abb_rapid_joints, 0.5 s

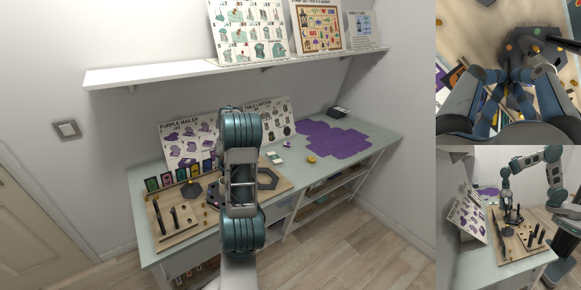R joints 44 -8 17 101 0 62 -129, 488 -336 150, 0 0 -100, -6 100 0, 14, tips 0 -16 157, 17 0 157, 0 18 157, -16 0 157. Torso joints 583. Base. Camera 8 107 752, 63 -52 -58, -64 -77 0
MoveAbsJ [44.0,-8.3,16.8,101.4,-0.2,61.9,-129.1], vmax, fine, tool0;
g_MoveTo 14.2;
Set_thumb [0.0,-15.6,156.8];
Set_index [17.4,0.0,156.8];
Set_middle [0.0,17.6,157.2];
Set_ring [-15.9,0.0,156.9];
Set_torso [583.3];
Set_base [0.0,0.0,0.0];

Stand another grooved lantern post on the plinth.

MoveAbsJ [44.0,-8.3,17.0,101.7,-0.2,61.4,-129.1], vmax, fine, tool0;
g_MoveTo 0.2;
Set_thumb [0.0,-0.5,148.7];
Set_index [-7.6,1.0,141.0];
Set_middle [0.0,-9.4,139.6];
Set_ring [9.2,1.0,141.9];
Set_base [0.1,0.0,0.0];
